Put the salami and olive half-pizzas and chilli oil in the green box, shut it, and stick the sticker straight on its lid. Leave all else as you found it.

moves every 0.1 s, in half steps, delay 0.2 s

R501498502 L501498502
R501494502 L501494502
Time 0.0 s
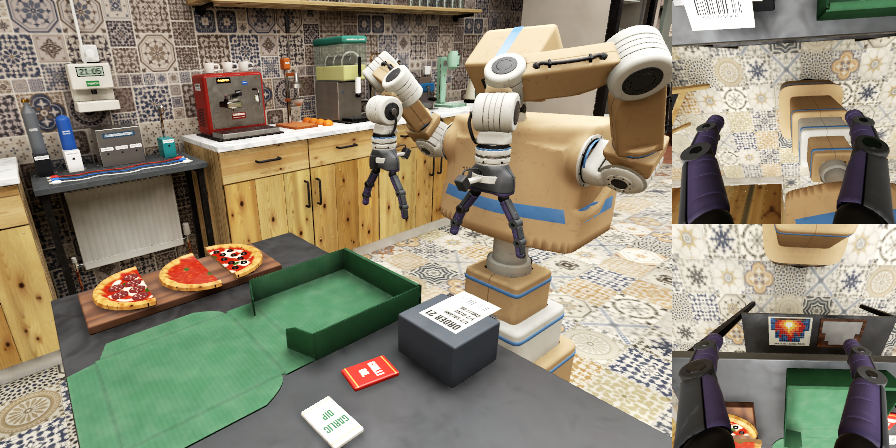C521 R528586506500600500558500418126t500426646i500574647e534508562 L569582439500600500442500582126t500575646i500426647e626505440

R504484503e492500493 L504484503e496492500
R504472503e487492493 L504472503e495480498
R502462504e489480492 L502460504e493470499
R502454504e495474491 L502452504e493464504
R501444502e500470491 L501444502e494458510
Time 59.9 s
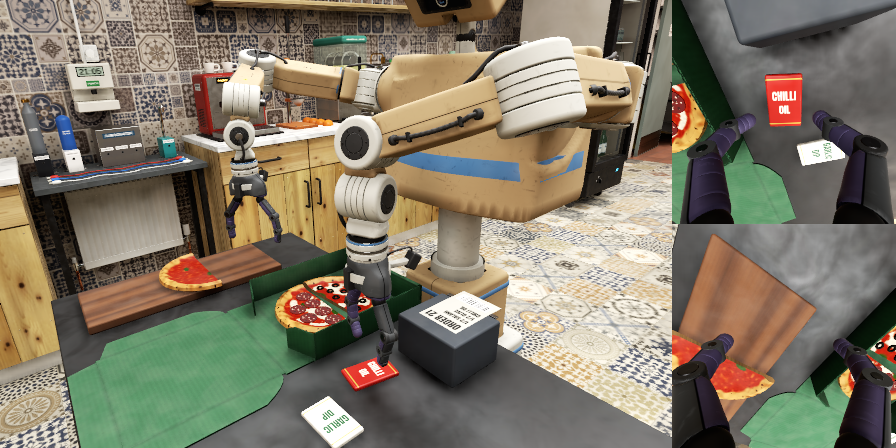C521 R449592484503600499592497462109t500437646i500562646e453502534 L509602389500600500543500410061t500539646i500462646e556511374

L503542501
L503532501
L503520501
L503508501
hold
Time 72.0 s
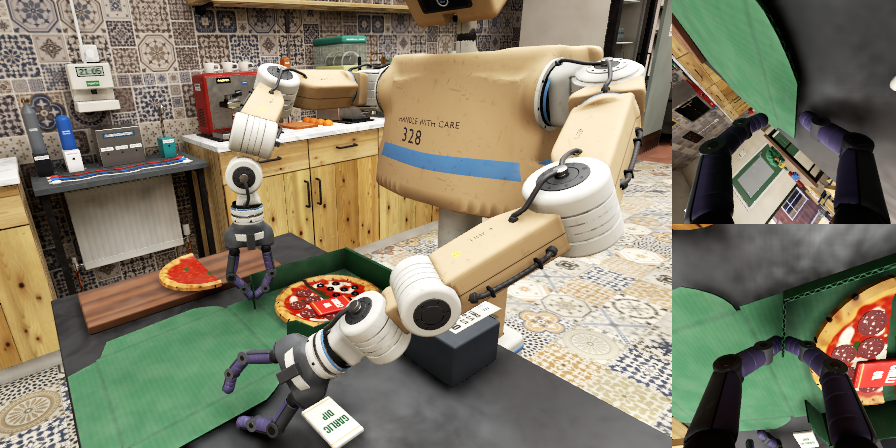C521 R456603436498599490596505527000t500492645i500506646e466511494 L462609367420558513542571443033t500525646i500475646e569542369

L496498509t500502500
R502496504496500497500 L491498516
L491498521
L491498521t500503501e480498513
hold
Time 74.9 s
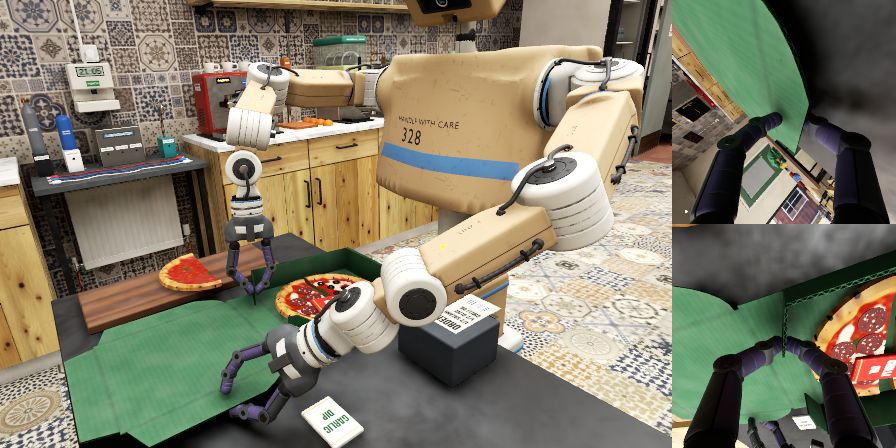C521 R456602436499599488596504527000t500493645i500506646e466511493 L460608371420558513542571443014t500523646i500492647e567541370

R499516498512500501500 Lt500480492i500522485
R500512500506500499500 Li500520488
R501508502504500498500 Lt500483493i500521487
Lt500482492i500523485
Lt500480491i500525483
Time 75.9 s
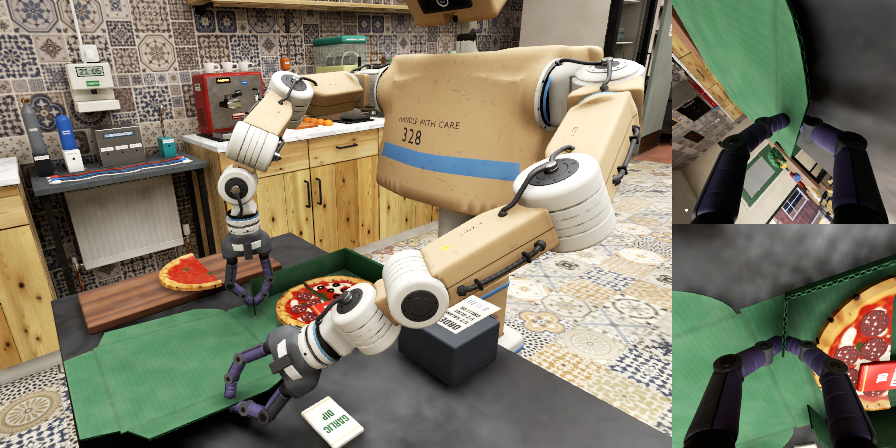C521 R455607435500600500596500527000t500493645i500506646e476516483 L460608371419557513541571443001t500516644i500499644e567541370

Rt500506497i500491496
Rt500499500i500501500
Rt500497500i500503500
Rt500495500i500505500
Rt500488500i500514499
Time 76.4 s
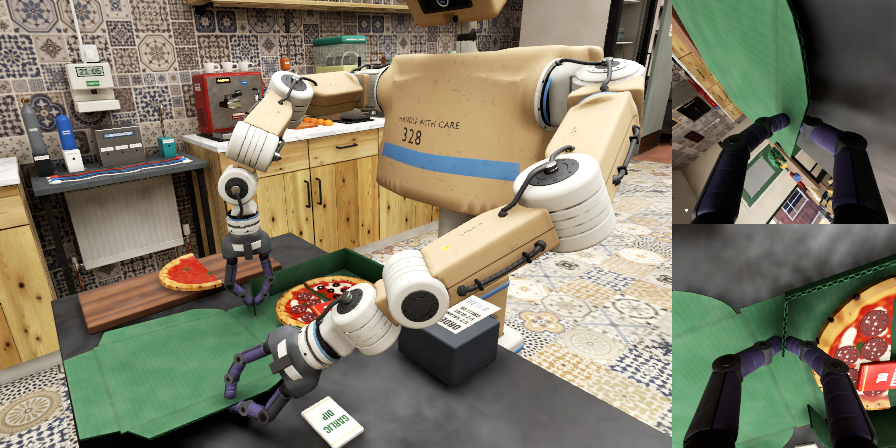C521 R455607435500600500596500527001t500491645i500508647e476516483 L460608371419557514541571443001t500516644i500499644e567541370

Rt500475501i500527500
Rt500470502i500532501
Rt500462501i500539501 Li500526483
Rt500458500i500542500
Rt500468499i500529500
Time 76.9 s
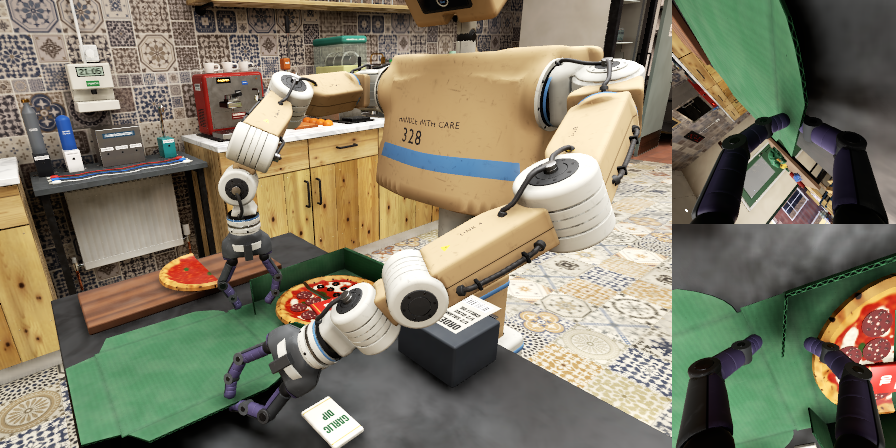C521 R455608435500600500596500527066t500458648i500540648e476517483 L460608371419558514541571443000t500516644i500499644e567541370

Rt500484499i500517499
R503490505t500495499i500509499
R505464504t500497499i500506499
R505440502498504501500
R509438495490522503500
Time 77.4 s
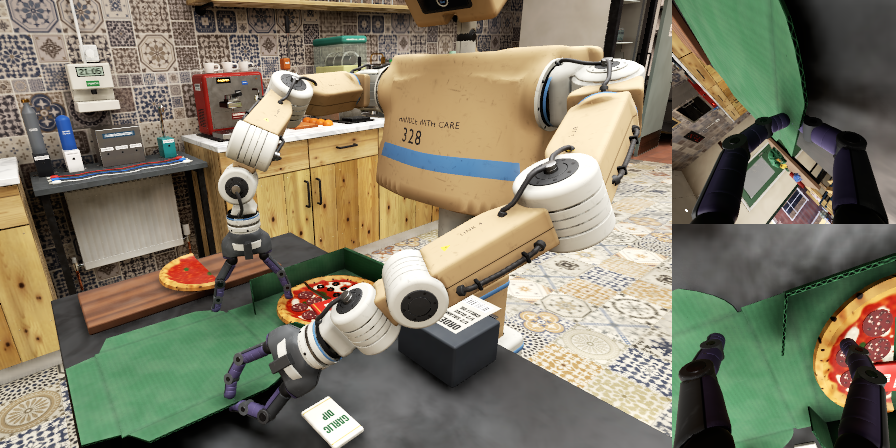C521 R456604435500600500596500528126t500426647i500573647e475514483 L460608371419558514541571443000t500516644i500499644e567541370

R513446486481544506500t500501500e471466534
R517470477473562508500t500501500
R520490469467574511500
R519498464465578510500
R523498463463582511500
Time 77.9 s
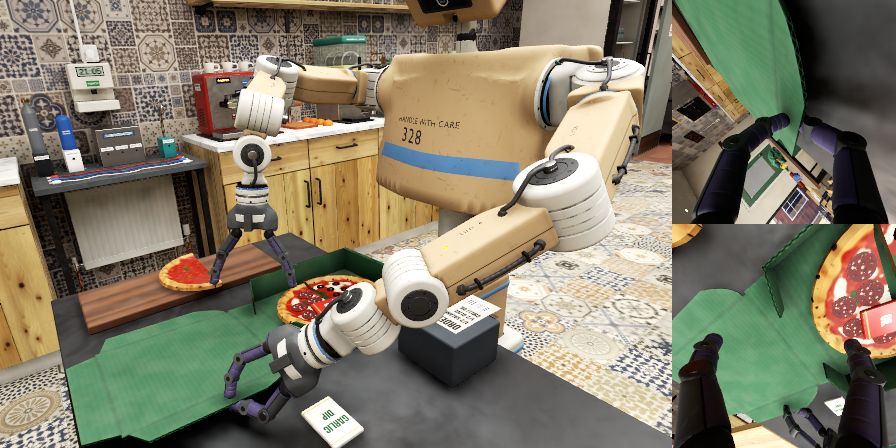C521 R459594428488598483598509482126t500425646i500574647e468509492 L460608371419558514541571443000t500516644i500499644e567541370

R523500463464582513500
R521506464465574512500
R515528478475552509500
R512548493487530505500
R515554508e514534488
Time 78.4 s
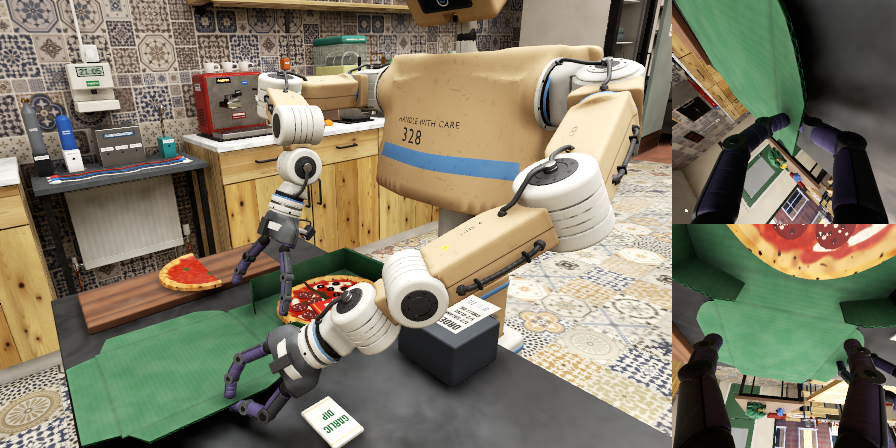C521 R463597418462588471563502423126t500425646i500574647e473517486 L460608371419557514541571443000t500516644i500499644e567541370

R524546519
R532534526498500501500
R534526529 Lt500479490i500525484
R532524526
R524524519
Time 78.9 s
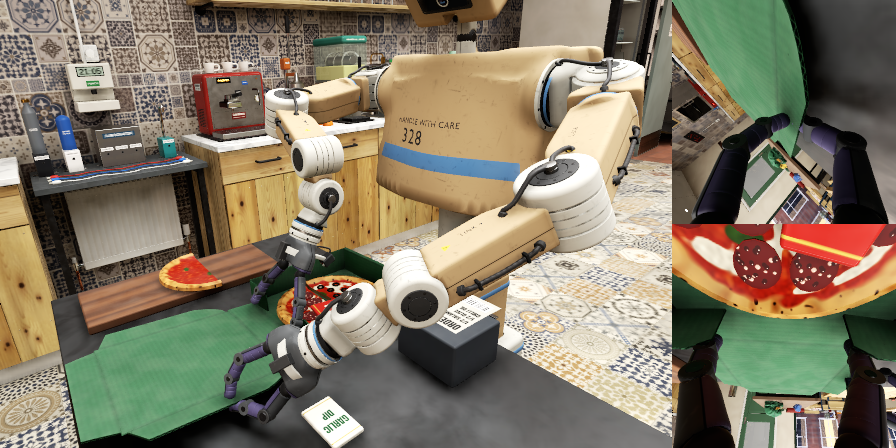C521 R470609422459586471559500419126t500425646i500574647e475525484 L460608371419557514541571443000t500516644i500499644e567541370

R514524513
R507522508
hold
Rt500501501i500499500
hold
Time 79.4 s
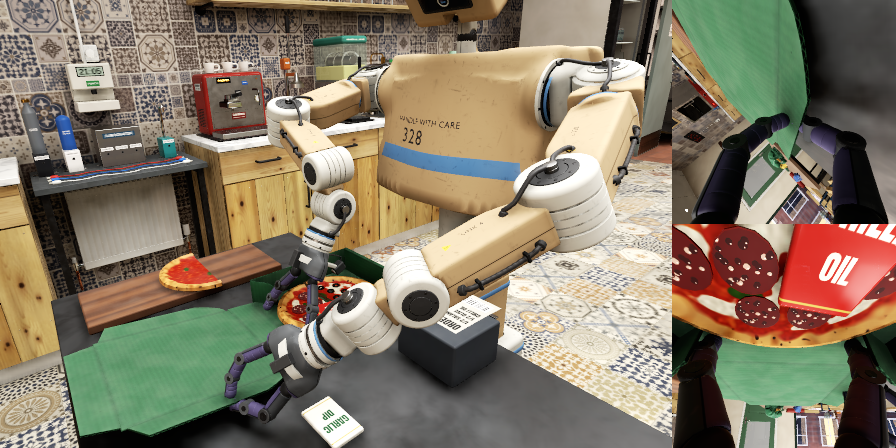C521 R473613424459586470559500419126t500425646i500575647e475528485 L460608371419557514541571443000t500515644i500499644e567541370

hold
Ri500499500
Rt500502500
L502490504496504500500t500481490i500523486
L510472506488518504500t500483492i500519489
R503510505i500498501 L517456511482532505500t500485493i500517491
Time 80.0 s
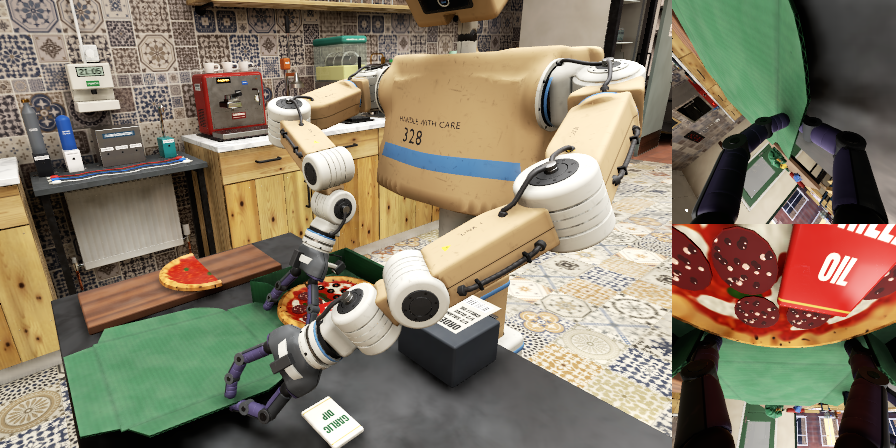C521 R473613424459586470558500419126t500425646i500575646e475528484 L460608371419557514541571443000t500515644i500499644e567541370

L521452514478538505500t500486494i500516492
Rt500503501 L525450516476540506500t500487494i500514492
L528450519475536504500
Ri500497501 L530448522474532503500t500488495i500514493
Rt500503502 L535448527473528501500i500513493
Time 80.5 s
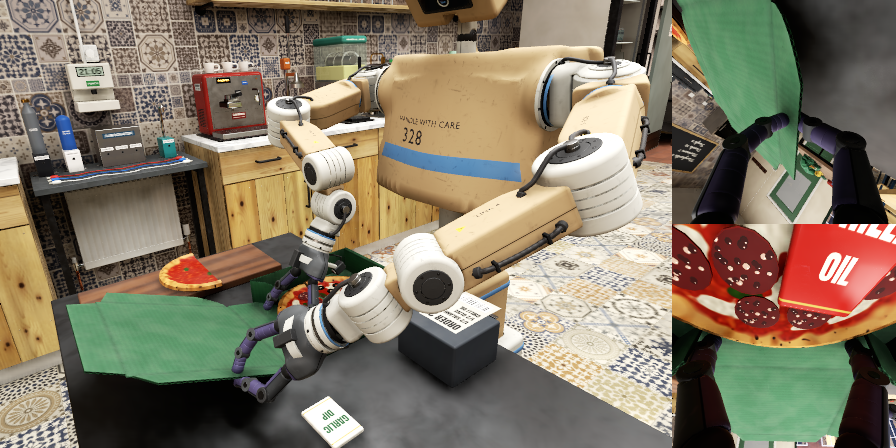C521 R473613424459586470559500419126t500425645i500575646e475528485 L465597374422556528515561422001t500516644i500498645e571531363

L539448531470524498500
Ri500497502 L542450532468522499500i500512494e517432486
Rt500504502i500497502 L543454534468520499500i500511494
L545460537467516497500
L547466541465512498500i500511495
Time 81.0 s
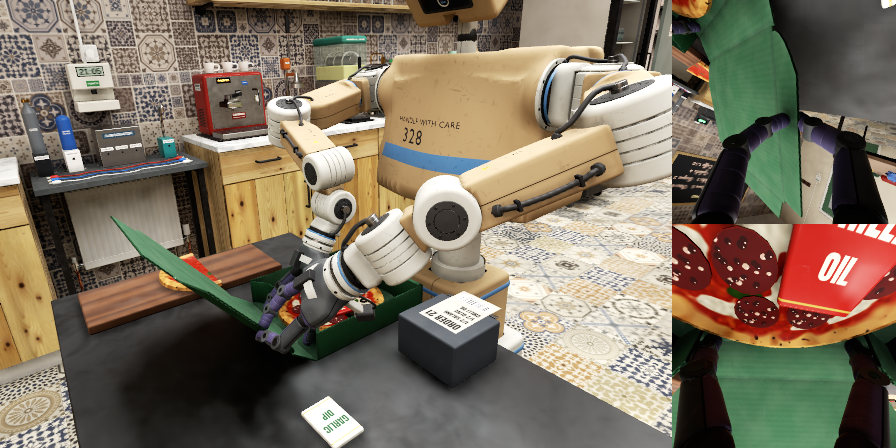C521 R473613424459586470559500419126t500425646i500575646e475528484 L475584381428563530494537407001t500516645i500499644e578514359

L549470540465508498500
Rt500504501i500496501 L547474541467506497500
L544480540468504499500
L542484539470502500500
Ri500496502 L541484537472498499500e478462519
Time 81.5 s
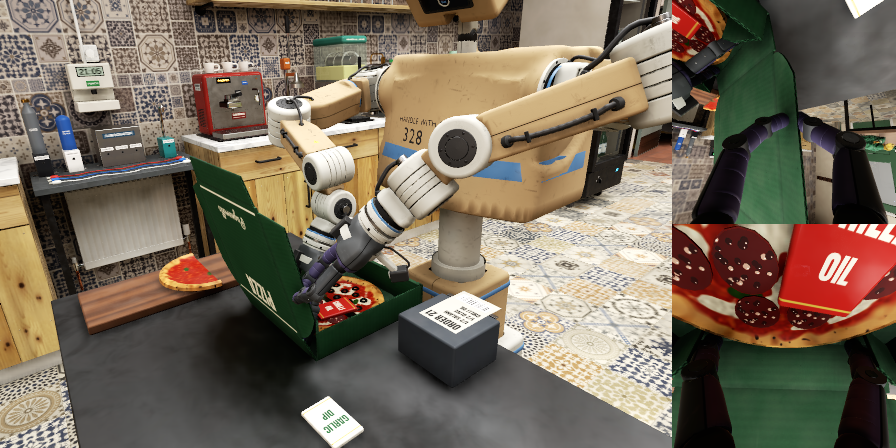C521 R473613424459586470559500419126t500425646i500575646e475528485 L488577391431571515485506401001t500516645i500498645e582502358

L541482537473498501500e470456525
Ri500495502 L534476534479498502500
L530468529483496502500
Rt500505501i500495502 L524458523489496501500t500489495i500513493
L519452519494498501500t500487494i500516492
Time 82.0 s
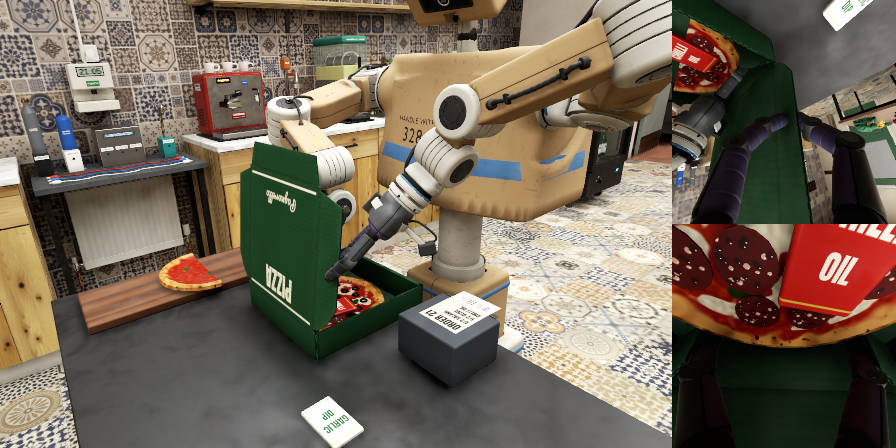C521 R473613424459586470559500419126t500425646i500575646e475528485 L499573399430572498486483403002t500515645i500497646e576492364

Rt500505502 L516452516497498499500
Ri500494502 L508456511
L489472497507500501500
Rt500505502 L473488483515500503500
Ri500493503 L463494474519502506500
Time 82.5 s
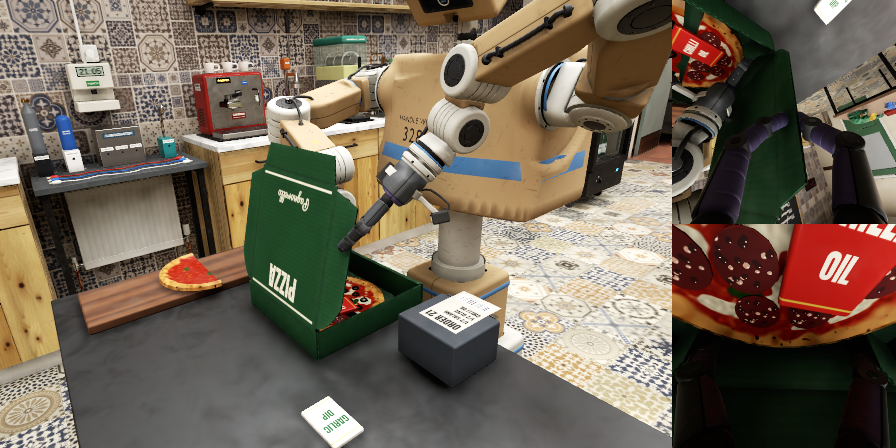C521 R473613424459586470559500420126t500425646i500575646e475528485 L503563402430572494486479403001t500515645i500498646e579484367

R499506503t500506502 L460496472519502506500i500514493e528542471
R499484503 L460498472516502505500e516532482
R500460504 L461500474516502505500e510532485
R506438506t500501501i500499501e499448494 L466502475516500505500
R513432511t500496499i500503499e503428489 L475500479514500504500
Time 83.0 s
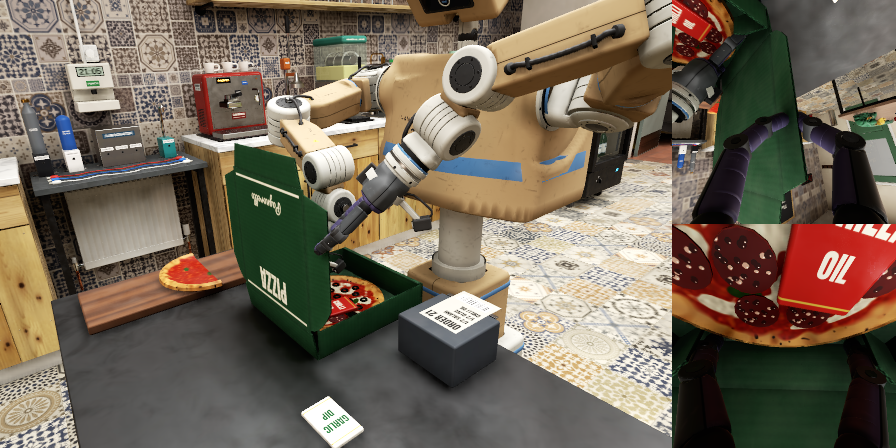C521 R473611424460587470559500419124t500430647i500570648e474526485 L492562394428569508484495401001t500515645i500498646e586493360

R515436515i500504498e507430492 L487496489507500505500i500515492e502518495
R512450514t500496498i500504498e507446496 L497496499
R507470510t500498499e507466496 L497498504
R503490505e504492498
hold
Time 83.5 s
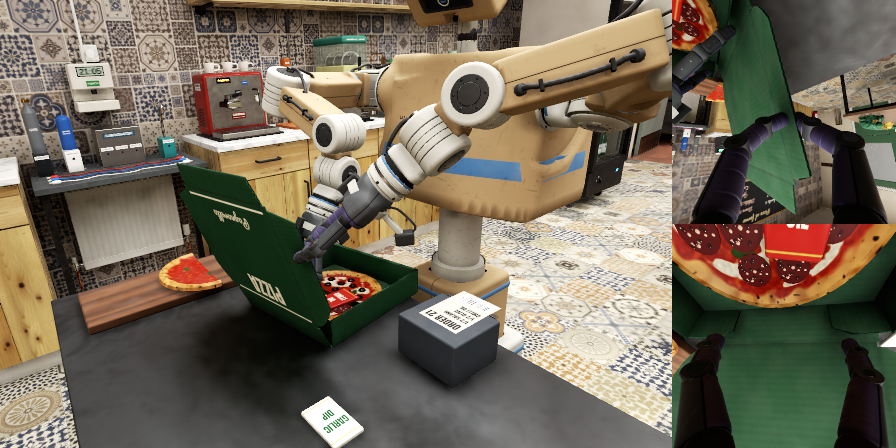C521 R476596427459586470559500419126t500426646i500573647e476510483 L487563390426566514484502401001t500515645i500498646e586497358

hold
R497482531496500505500t500507500i500493500e492472511 Lt500485493i500519489
R493466563491500509500t500512500i500488500e487442523 Lt500479489i500527482
R489456588491500512500t500512500e492428527 Lt500478489i500529481
R481454599490498515500t500510499i500490499e489436533 Lt500477489
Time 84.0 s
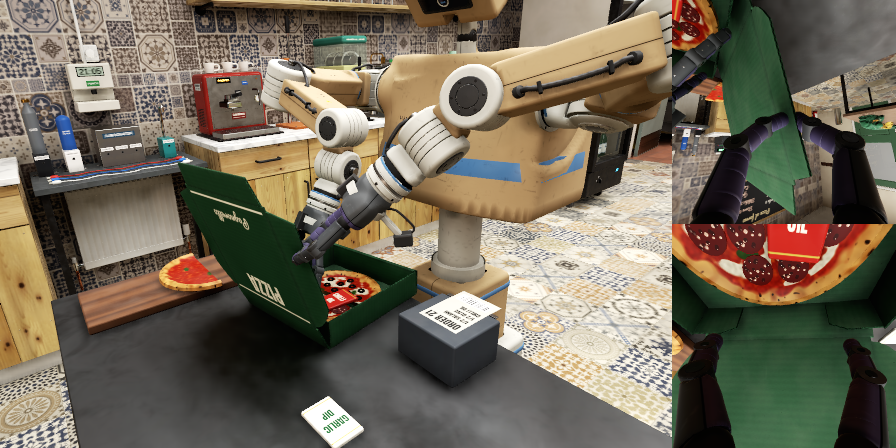C521 R475593431457585469559500419125t500429646i500570647e474504486 L487563390426566514484503401000t500515645i500498646e586497358

R462450593490486515500t500507500i500490500e462452564 L502496504498496501500i500529481
R445450584491476512500t500505500i500489500e429468609 L501498502
R438458563489468506500t500505500i500488500e409496660
R435466544493464504500t500506500i500489500
R431468537493462504500t500507500i500489500
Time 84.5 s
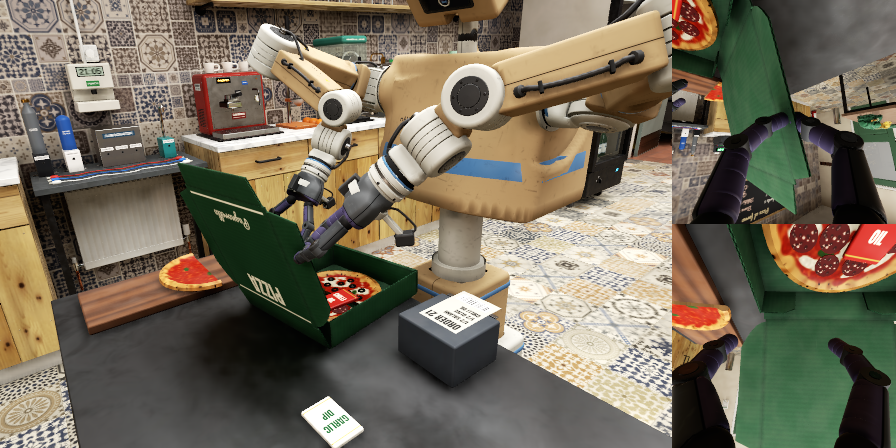C521 R466581453454576454569499428094t500443646i500553647e461492510 L487563390426566513484502401000t500514645i500498646e586497358

R428466535490458503500t500508500i500488500
R425464534490456503500t500508500i500488500
R417458531488452504500t500508500i500488500
R408454527488448504500t500508500i500495500
R417456511488456504500t500507500i500495500
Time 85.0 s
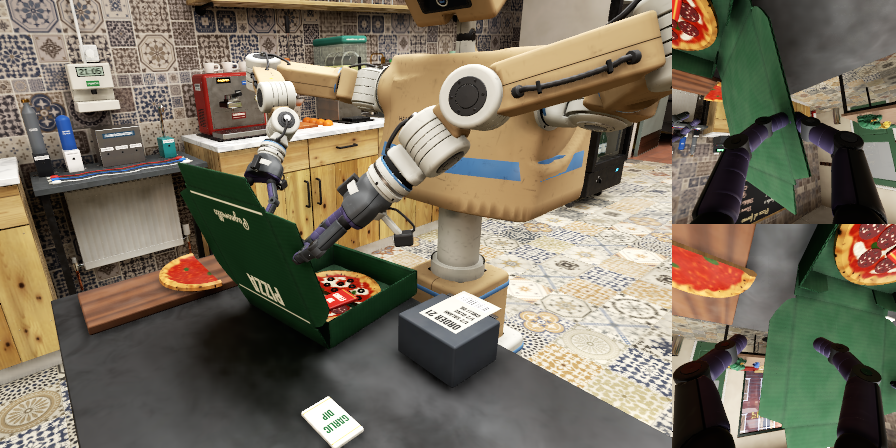C521 R446572463473571435591497459066t500454646i500536647e456507563 L487563390426566513485502401000t500514645i500498646e587497358

R441462484492474502500t500511500i500497500
R471476475498490501500t500502500i500495499
R491488484t500510498i500482495
Rt500502499i500497499
Rt500512498i500487497
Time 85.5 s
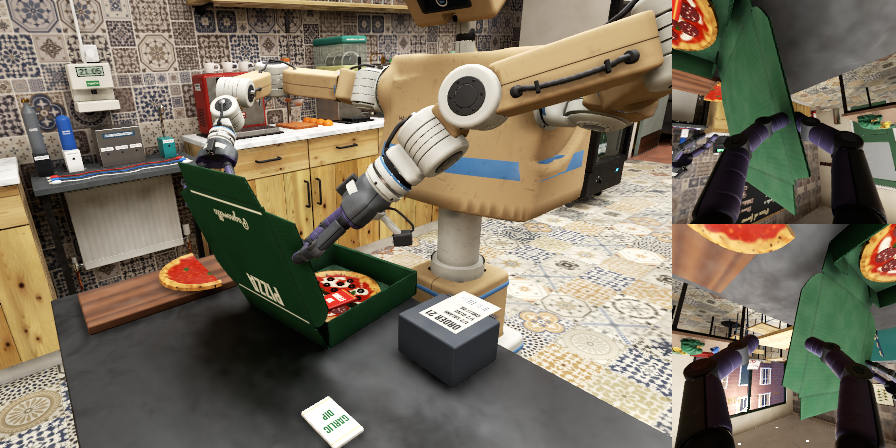C521 R430564461491567426599497485048t500465646i500529647e457507565 L487563390426566513484502401000t500514645i500498646e586497358

Rt500502501i500508502
Rt500501501i500507502
Lt500479489i500530480
R504498498 L504498498
R504498498 L504498498
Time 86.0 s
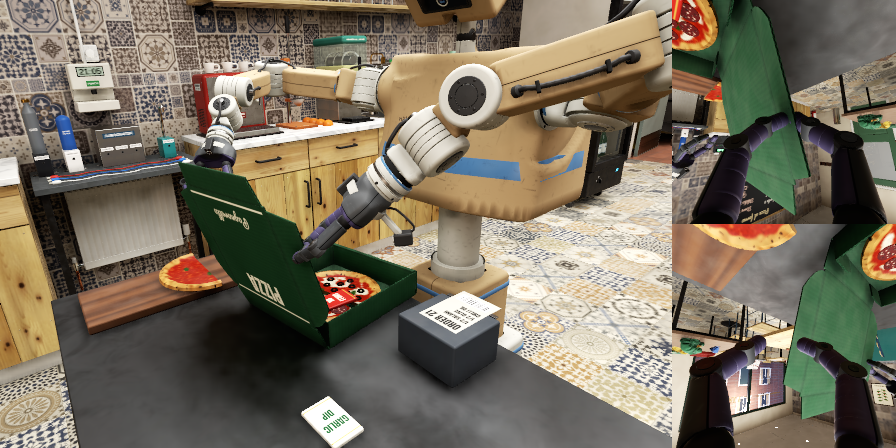C521 R430564461490566426599497484038t500472646i500526646e457507565 L487563390426566513485502401000t500514645i500498646e586497358

hold
hold
R496498475495494491500
R489500451490488481500
R489502442488486477500
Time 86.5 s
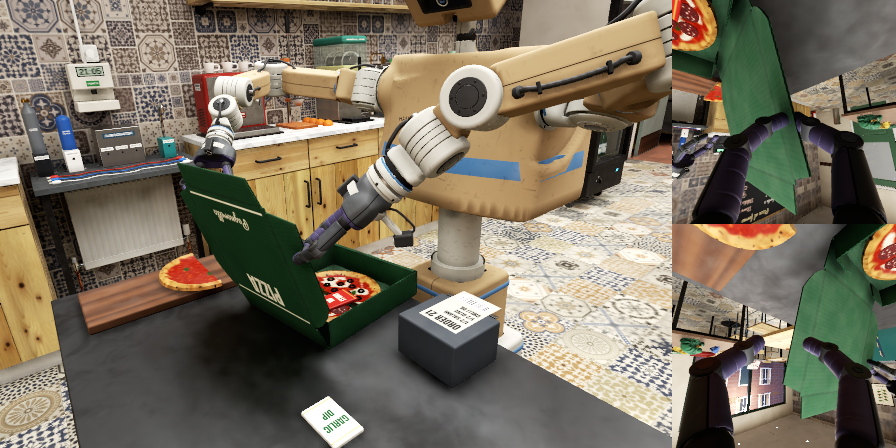C521 R430564459493566425599494486041t500471646i500528647e456508562 L487563390426566513485502401000t500514645i500498646e587497358

R494500442490488481500
R510498451492492489500e489504451
R528496460494496494500
R534496466
R532498471
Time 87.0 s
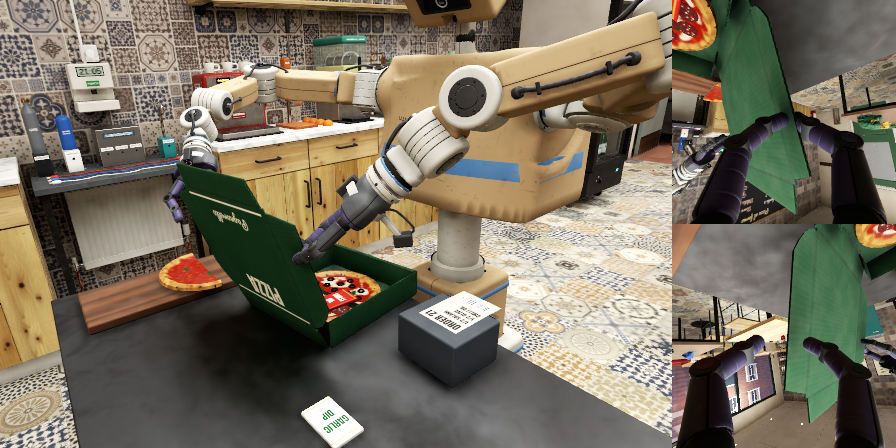C521 R430564444510559420598478497041t500471646i500528647e452510549 L487563390426566513485502401000t500514645i500498646e587497358

R520498482
R509496495
hold
hold
hold
hold
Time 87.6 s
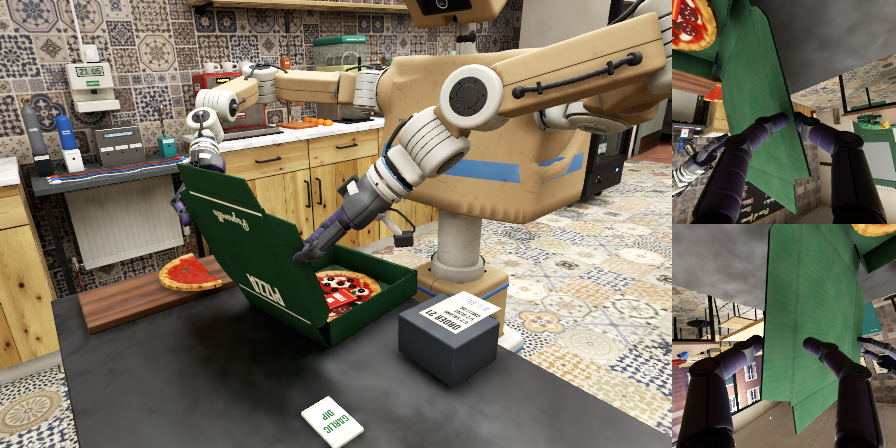C521 R435564440510559420598478497041t500471646i500528647e452510547 L487563390426566513485502401000t500514645i500498646e587497358

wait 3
Rt500505500i500495500
hold
Ri500495500
Rt500505500i500495500
Rt500505500i500495500
Ri500495500
Rt500499500i500495500
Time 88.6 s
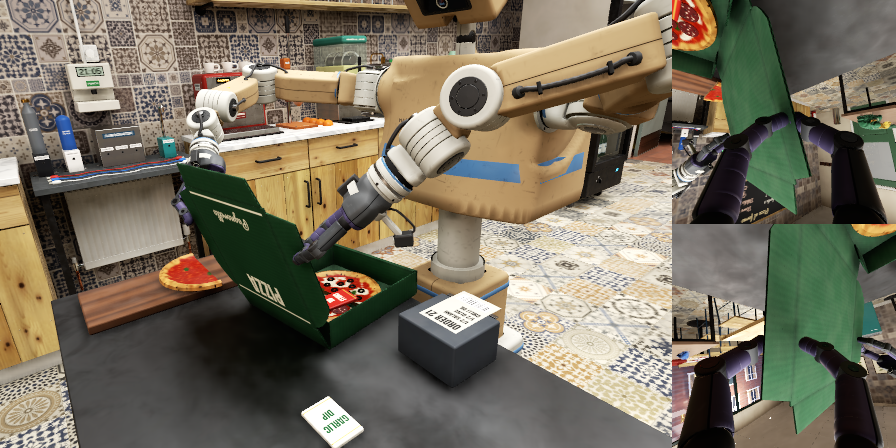C521 R435564440510559420598478497029t500477646i500522647e452510547 L487563390426566513485502401000t500514645i500498646e587497358

Ri500495500
Ri500495500
Ri500495500
Ri500495500
Ri500495500 Li500531479
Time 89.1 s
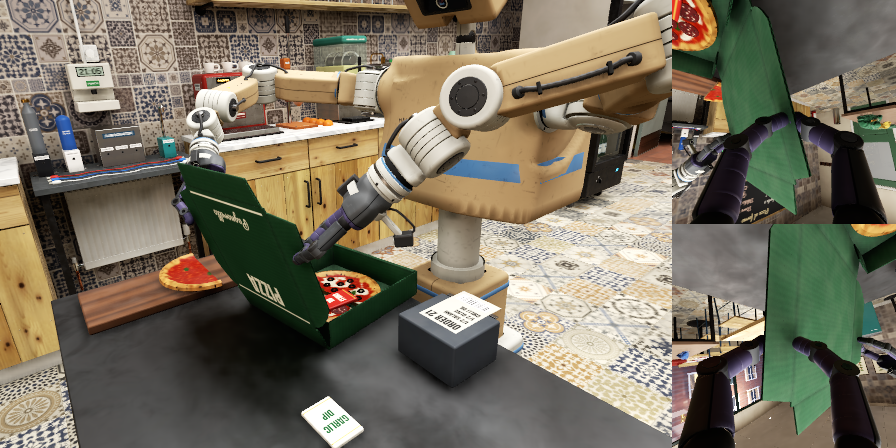C521 R435564440510559420598478497022t500477646i500515647e452510547 L487563390426566513485502401000t500514645i500498646e587497358

Ri500495500
Ri500495500
Ri500495500
hold
Rt500510497i500487493
